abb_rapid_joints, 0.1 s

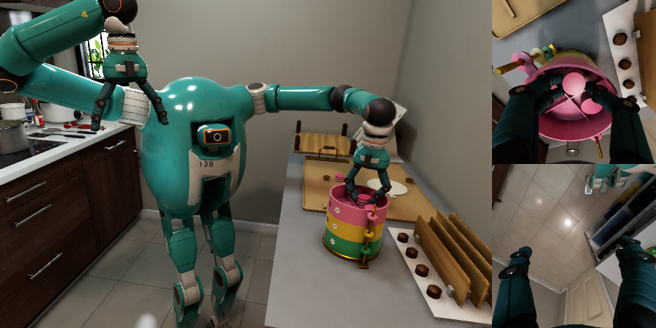R joints 109 95 -56 119 129 -113 -31, 288 -301 357, 0 0 -100, 0 100 0, 126, tips 0 -75 146, 12 74 147, -12 74 147. L joints 92 56 -71 76 -85 92 59, 555 236 142, 0 0 -100, 94 33 0, 30, tips 0 25 145, 12 -23 147, -12 -21 146. Torso joints 481. Base. Camera 989 -461 519, -77 53 -36, 56 83 3
T_ROB_R: MoveAbsJ [108.8,95.1,-55.9,118.9,128.5,-112.6,-31.1], vmax, fine, tool0;
T_ROB_R: g_MoveTo 126.1;
T_ROB_R: Set_thumb [0.0,-74.9,145.6];
T_ROB_R: Set_index [11.5,73.6,146.7];
T_ROB_R: Set_middle [-11.5,73.6,146.7];
T_ROB_L: MoveAbsJ [91.7,55.8,-71.3,75.8,-85.4,92.0,59.2], vmax, fine, tool0;
T_ROB_L: g_MoveTo 29.7;
T_ROB_L: Set_thumb [0.0,24.8,145.3];
T_ROB_L: Set_index [11.5,-23.4,146.7];
T_ROB_L: Set_middle [-11.5,-20.6,146.3];
Set_torso [481.2];
Set_base [0.0,0.0,0.0];

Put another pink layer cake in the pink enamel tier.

T_ROB_L: g_MoveTo 34.6;
T_ROB_L: Set_thumb [0.0,27.1,145.3];
T_ROB_L: Set_index [11.5,-25.8,146.7];
T_ROB_L: Set_middle [-11.5,-24.2,146.4];
